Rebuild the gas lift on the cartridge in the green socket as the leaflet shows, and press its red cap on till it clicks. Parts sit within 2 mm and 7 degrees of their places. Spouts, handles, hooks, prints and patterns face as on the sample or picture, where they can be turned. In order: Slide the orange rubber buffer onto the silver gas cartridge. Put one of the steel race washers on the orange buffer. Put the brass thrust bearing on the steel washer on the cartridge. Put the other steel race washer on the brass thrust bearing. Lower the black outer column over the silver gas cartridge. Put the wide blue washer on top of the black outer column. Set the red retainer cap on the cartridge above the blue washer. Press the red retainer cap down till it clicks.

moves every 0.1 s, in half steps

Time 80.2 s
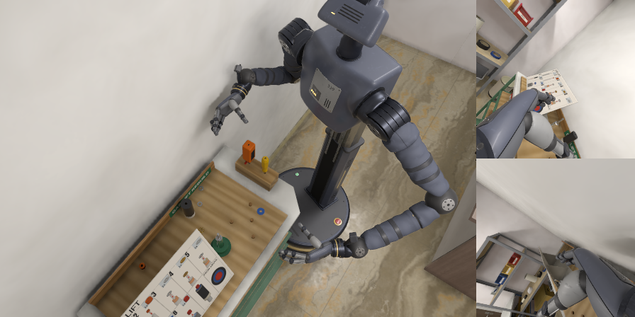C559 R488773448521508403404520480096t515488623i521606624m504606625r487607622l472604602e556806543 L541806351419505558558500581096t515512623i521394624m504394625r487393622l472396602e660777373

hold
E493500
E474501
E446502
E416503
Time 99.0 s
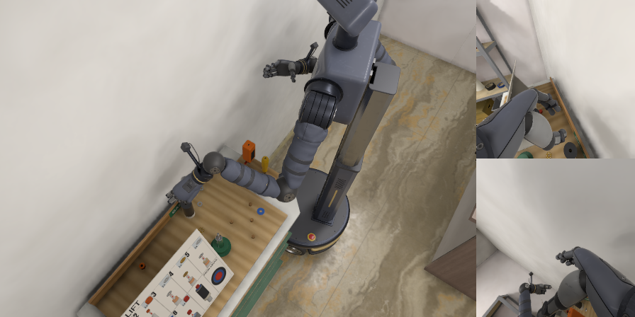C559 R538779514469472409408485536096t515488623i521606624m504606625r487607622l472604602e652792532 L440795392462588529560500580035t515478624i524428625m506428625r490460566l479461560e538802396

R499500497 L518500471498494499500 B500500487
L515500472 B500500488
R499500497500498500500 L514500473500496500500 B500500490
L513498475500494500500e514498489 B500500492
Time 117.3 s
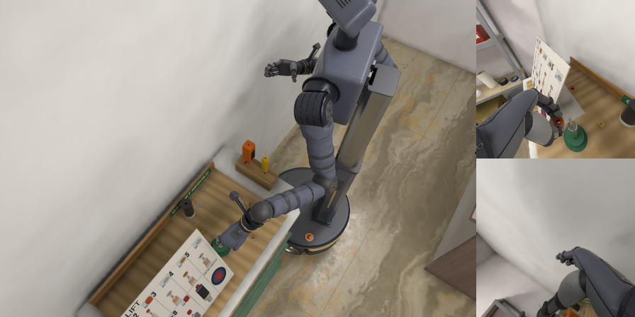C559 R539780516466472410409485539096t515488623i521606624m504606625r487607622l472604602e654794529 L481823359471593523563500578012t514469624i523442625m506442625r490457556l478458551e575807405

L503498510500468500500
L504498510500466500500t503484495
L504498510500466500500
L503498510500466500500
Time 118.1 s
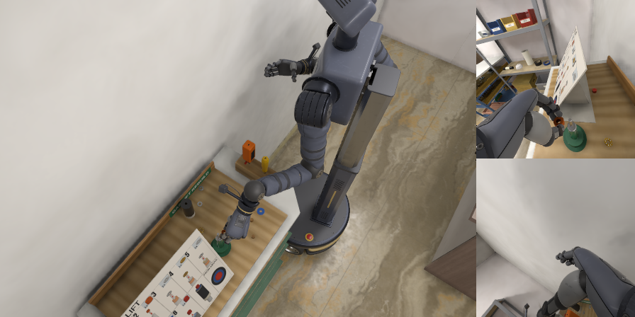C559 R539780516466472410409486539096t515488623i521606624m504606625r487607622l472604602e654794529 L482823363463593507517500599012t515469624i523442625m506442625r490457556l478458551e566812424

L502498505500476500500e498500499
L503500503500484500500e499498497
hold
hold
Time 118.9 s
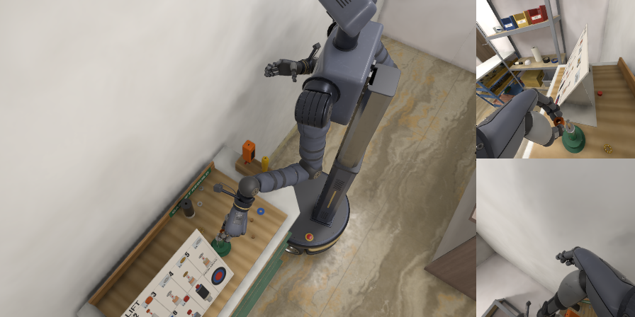C559 R539780516466472410409485539096t515488623i521606624m504606625r487607622l472604602e654794530 L480823363462593503507500600012t515469624i523442625m506442625r490457556l478458551e564813424

L472506499
L477510499
L487512501
L495514502
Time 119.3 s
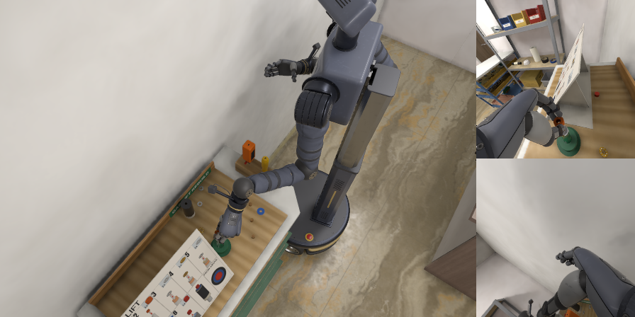C559 R539780516466472410409485539096t515488623i521606624m504606625r487607622l472604602e654794530 L476825363462593503507500600012t515469624i523442625m506442625r490457556l478458551e561813424

L499518502
L500518500
L502518501t500483495
L502518501t500480493i498510496m499508496
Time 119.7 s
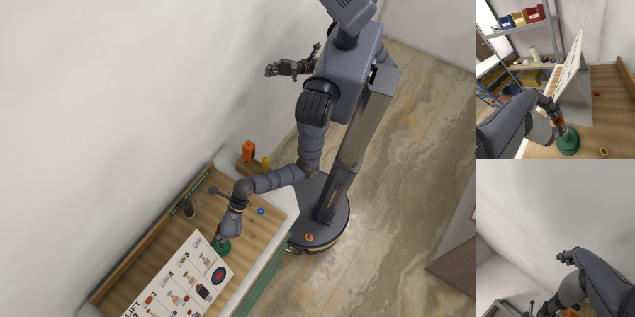C559 R540780516466472410409485539096t515488623i521606624m504606625r487607622l472604602e654794529 L476828363462592503507500600013t515469624i524441625m506441625r490457556l478458551e561813425

Lt500477492i498512496m499510496
Lt501476491i498512495m499511495
hold
L500504500
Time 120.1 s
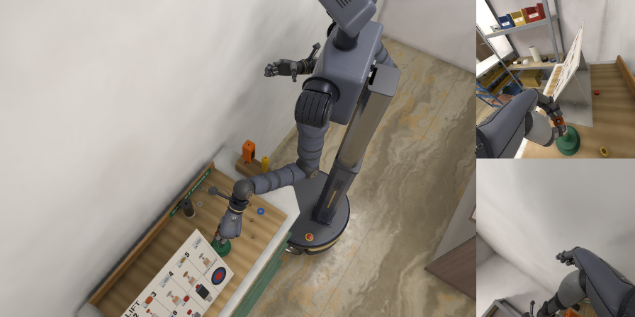C559 R539780516466472410409485539096t515488623i521606624m504606625r487607622l472604602e654794529 L476828363462592503507500600014t514469624i524441625m505441626r490457556l478458551e562813425

L500512500
L500522500
L501530498
L501532498e511498500
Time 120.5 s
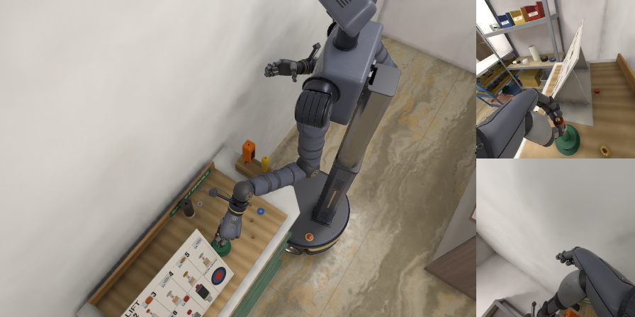C559 R539780516466472410409485539096t515488623i521606624m504606625r487607622l472604602e654794529 L476832363462592503507500600014t514469624i524441625m505441626r490457556l478458551e562813426

L500528500e514498493
L500522500t501482494i498510497m500509496e513498488
L503512499t500494499i499503499m500503499e513498484
L500500500t500501500i500499500m500499500e510496480
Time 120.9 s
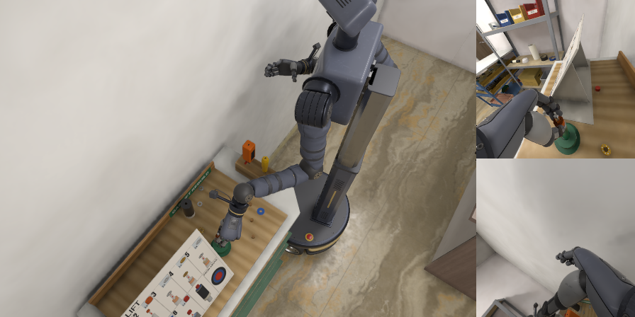C559 R539780516466472410409485539096t515488623i521606624m504606625r487607622l472604602e654794529 L476835363462593503507500600016t514471624i524440625m505440626r490457556l478458551e565813424

L500498500t500502500i500498500m500498500
Lt500503500i500497500m500497500
Lt500503500i500496500m500496500
Lt500508500i500490500m500489500r500502504l500502504
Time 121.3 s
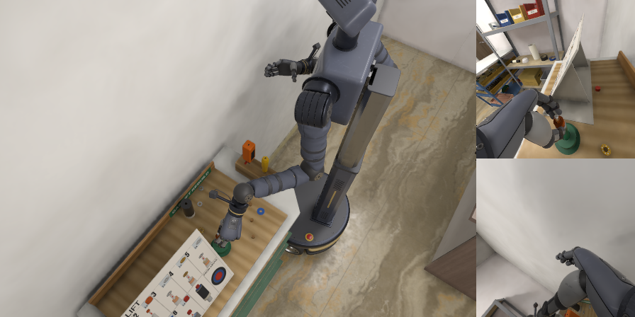C559 R539780516466472410409485539096t515488623i521606624m504606625r487607622l472604602e654794529 L476835363462593503507500600022t514474624i524437625m505437626r490457556l478458551e566812422

Lt501506500l500501503
Lm501494499r500502507l501502506
Lr500500504l501501504
L500502500r500500502l500500503e503500493
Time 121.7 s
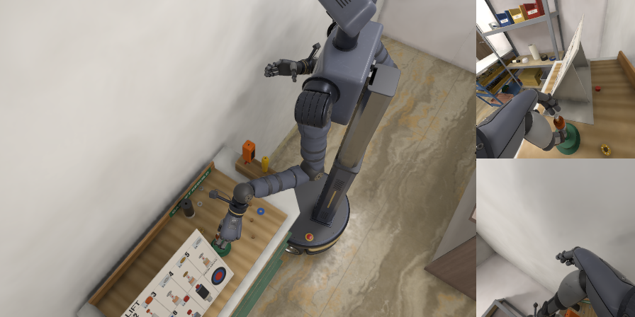C559 R539780516466472410409485539096t515488623i521606624m504606625r487607622l472604602e654794529 L476835363462593503507500600037t515479624i524428625m506428625r490459563l478461557e566812422

L499504502t500496500i499502500m500502500r500500504l500500503e505498487
L499504502t500495500i499505500m500504500e505498489
Lt500495500m500504500e502498494
L500500500t500496500i500504500m500505500
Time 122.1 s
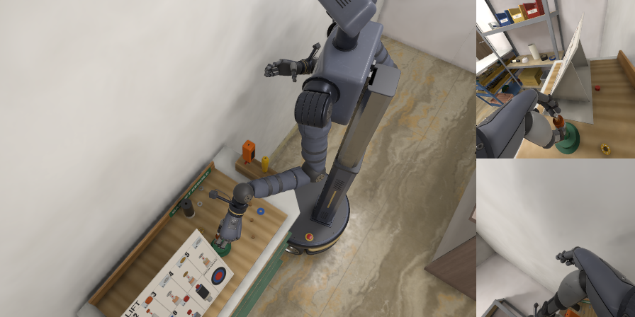C559 R539780516466472410409485539096t515488623i521606624m504606625r487607622l472604602e654794530 L476836364462593503507500600027t515474624i523432625m506431625r490459566l478461560e567812421

Lt500496500i500504500m500504500
Lt500496500i500504500m500504500
Lt500496500i500504500m500505500
Lt500496500i500504500
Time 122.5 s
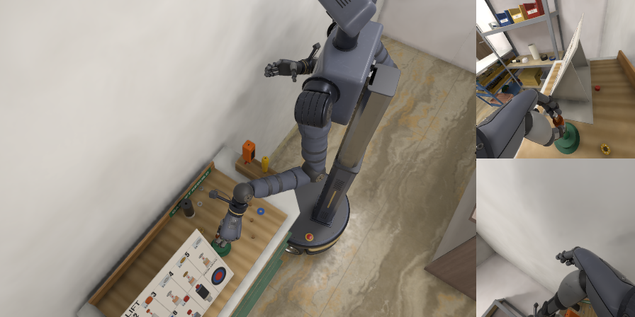C559 R539780516466472410409485539096t515488623i521606624m504606625r487607622l472604602e654794530 L476836364462593503507500600019t515471624i524437625m506437625r490459566l478461560e567812421

Lt500501500i500505500m500505500
Lt500496499i500502499m500502499
Lt501481494i499507497m500507496r500500498l501500498
Lt503468487i498512495m499512494r500500497
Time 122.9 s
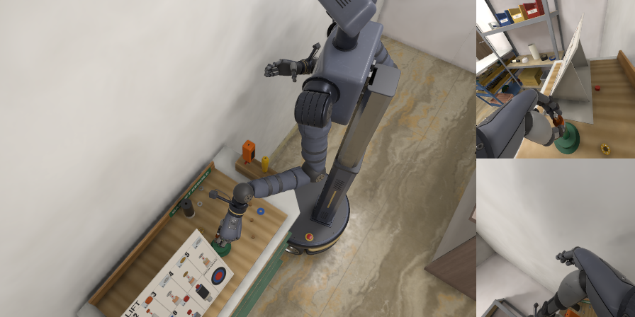C559 R539780516466472410409485539096t515488623i521606624m504606625r487607622l472604602e654794530 L476836364462593503507500600016t515470624i524439625m506438625r490459566l478461559e567812421

Lt504465484i497516494m499516493r500500497l501500497
Lr500500497
Li497517493m499517492r500500497l501499497
Lr500500497
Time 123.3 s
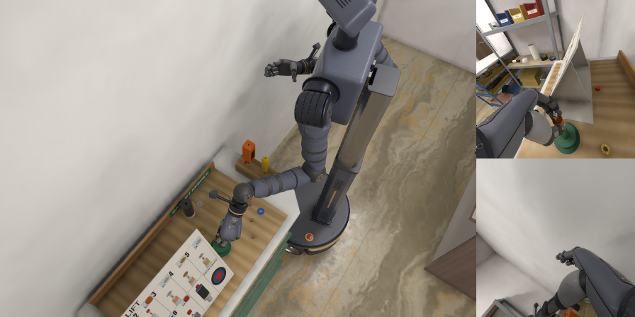C559 R539780516466472410409485539096t515488623i521606624m504606625r487607622l472604602e654794530 L476836364462593503507500600014t515467624i523438625m505438625r490460562l479460556e567812421

Lt504468485r500500497l500500498
Lr500499497l500500498
hold
Lr500499498l500499498
hold
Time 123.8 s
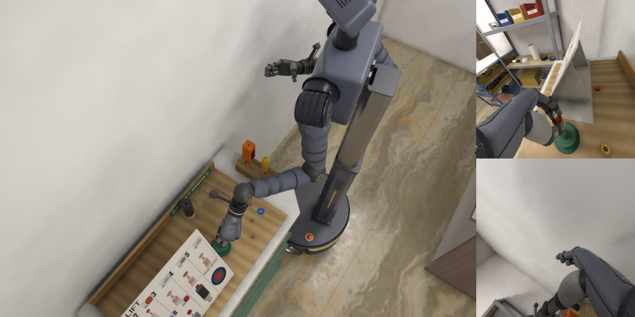C559 R539780516466472410409485539096t515488623i521606624m504606625r487607622l472604602e654794530 L476836364462593503507500600014t515467624i523438625m504438625r490459558l478459552e567812421

hold
L500508500r500499498l500499499e505498493
L502514501e509496489
L502514501501500498500e507498492
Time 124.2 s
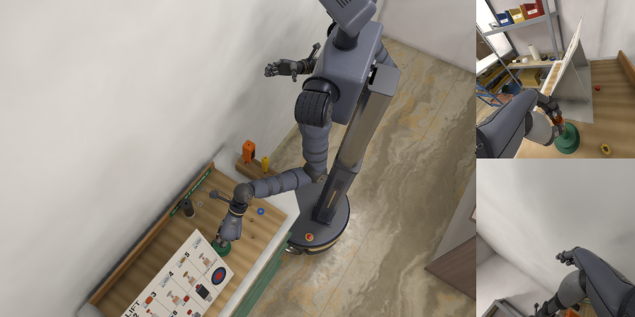C559 R540780516466472410409485539096t515488623i521606624m504606625r487607622l472604602e654794530 L476837364462593502507500600014t516467624i523438625m504439625r490458556l478458551e568811419

Le503500497
L500508500
hold
L502508501t502468485i498518493r499499500
L500514500e506498496
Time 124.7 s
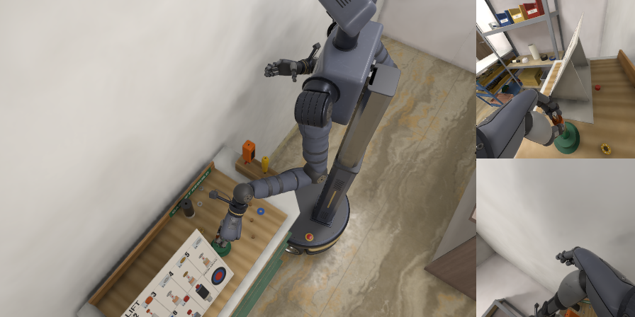C559 R539780516466472410409485539096t515488623i521606624m504606625r487607622l472604602e654794529 L476837364462593502507500600014t516467624i524439625m504439625r490458556l478458551e569811419

L500520500e509496489
Le507498492
L502516501
L500516500
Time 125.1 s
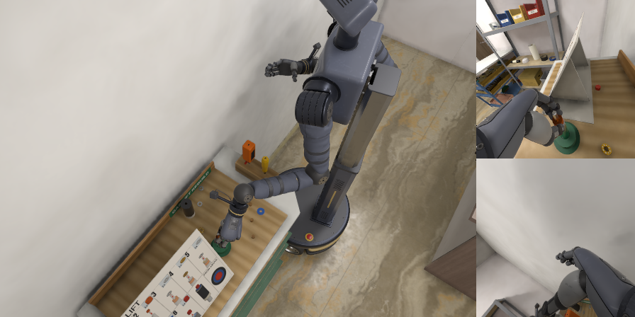C559 R540780516466472410409485539096t515488623i521606624m504606625r487607622l472604602e654794529 L476838364462592502507501600014t515468624i525439625m504439625r489457556l478458551e570811417

hold
hold
L500508500e504498491
L500500500t501475490i497513495m501513494e506496481
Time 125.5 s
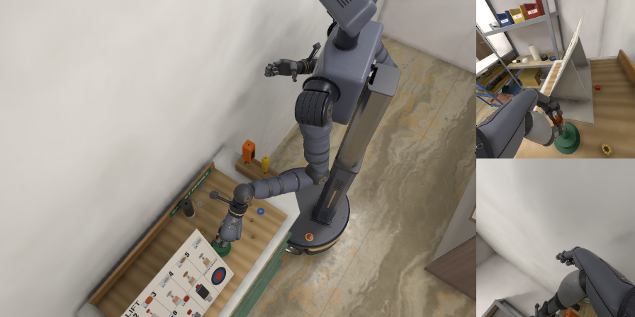C559 R540780516466472410409485539096t515488623i521606624m504606625r487607622l472604602e654794529 L476838364462593502507501600013t515467624i525440625m504439624r489457556l478458551e570811416

L498498499t500491498i499504499m501505499e506494479
L500496500t500501500i500499500m500499500e508494481
Lt501502500i500498500m499498500e505496489
Lt501502499i500497500m499497499
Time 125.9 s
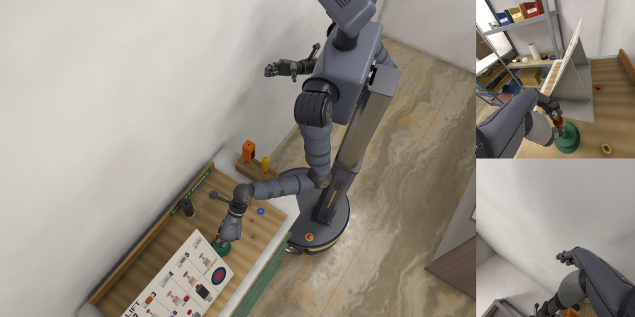C559 R539780516466472410409485539096t515488623i521606624m504606625r487607622l472604602e654794530 L476837364463593503507500600018t515470624i525438625m504437625r489457556l478458551e571810413

Lt501503500i500496500m499496500
Lt500509500i500491500m501492500r500502503l501502502
Lt500508500i499492500r501503504l501503503
Lt500505500m502495500r500500505l501502506
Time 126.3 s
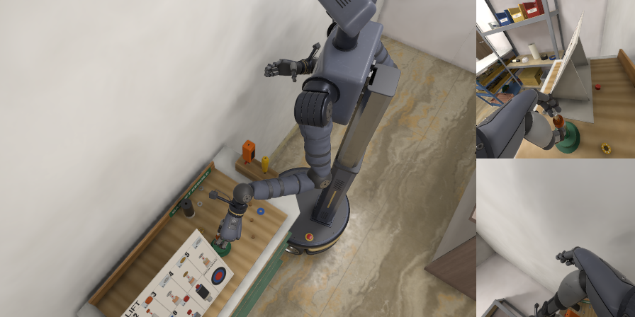C559 R539780516466472410409485539096t515488623i521606624m504606625r487607622l472604602e654794530 L476837364463593503507500600033t515478624i525429625m504430625r490459558l479460553e571810413

Lr500500503
L500490500r500500502l500500503e504494484
L500476500m501500500r500500502l500500502e508488464
L500462500r500500502e506484453
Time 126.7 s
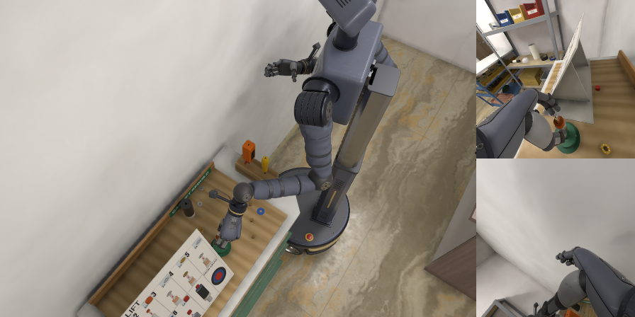C559 R539780516466472410409485539096t515488623i521606624m504606625r487607622l472604602e654794529 L476835364463593503507500600036t515479624i524428625m506428625r490459562l478461558e572808409

L500454500r500500502l501500502e504482448
L504460500r500500502e505486461
L512474498l500500501e509490482
L518486499r500501501e519488484
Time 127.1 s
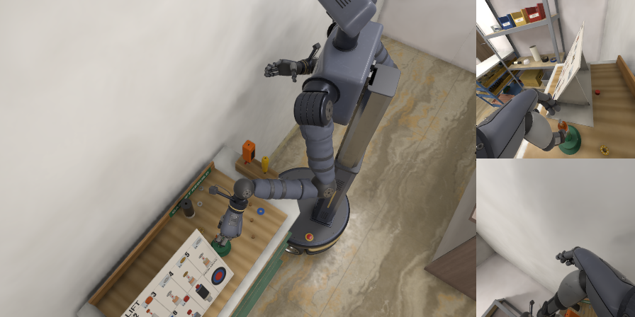C559 R539780516466472410409485539096t515488623i521606624m504606625r487607622l472604602e654794529 L477827364463593503507500600036t515479624i524428625m506428625r490459565l479461560e574806401

L524494499r500501501e532480474
L520498499e526484478
L510500497e513492490
hold
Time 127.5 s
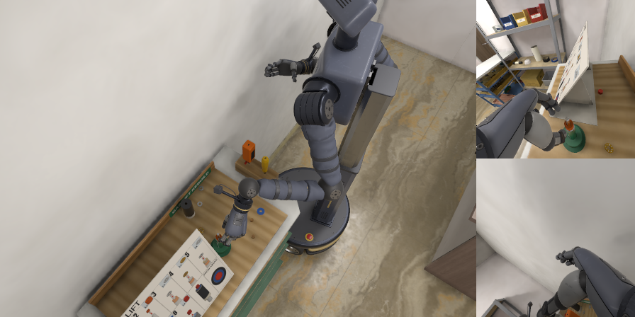C559 R540780516466472410409485539096t515488623i521606624m504606625r487607622l472604602e654794529 L481826363463593503507500600036t515479624i524428625m506428625r490460566l478461560e579802397

hold
hold
Lt500502501i499497501m500501500
Lt500510502i498488502m499513492
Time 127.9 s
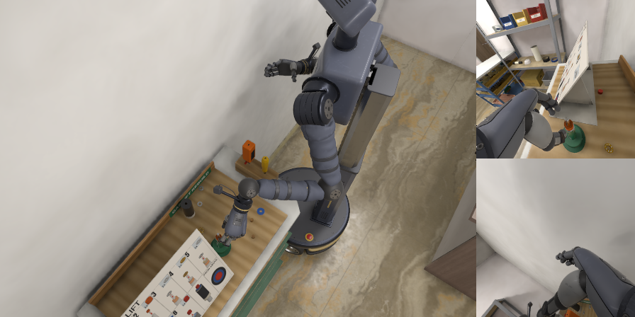C559 R539780516466472410409485539096t515488623i521606624m504606625r487607622l472604602e654794530 L481826363463593503507500600036t515479624i524428625m506428625r490460566l478461560e579802397

Lt500521501i496477501m499526473
Lt500527499i495473498m500526462
Lt500523497i494480496m501512465
Li495490497m501501479
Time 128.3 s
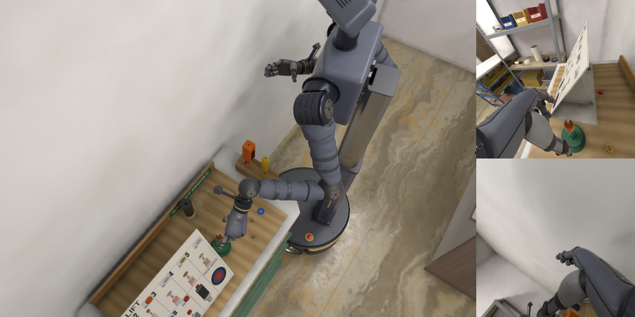C559 R539780516466472410409485539096t515488623i521606624m504606625r487607622l472604602e654794530 L481826363463593503507500600065t515507624i518398625m506457586r490460566l478461560e579802397

Lm500500489
Lm500501495
Lm500501497
hold
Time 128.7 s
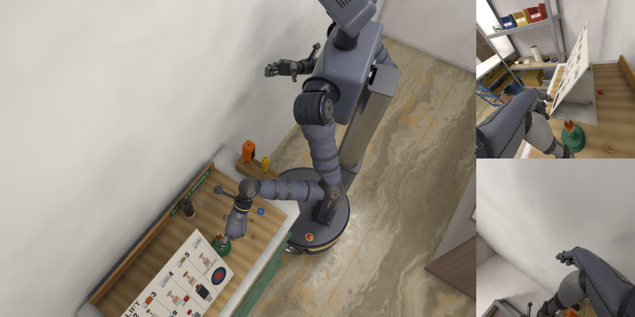C559 R539780516466472410409485539096t515488623i521606624m504606625r487607622l472604602e654794530 L481826363463593503507500600072t515512623i515394623m506456575r490460566l478461560e579802397

Le503496493
Le510476461
Le514454430
Le512442418
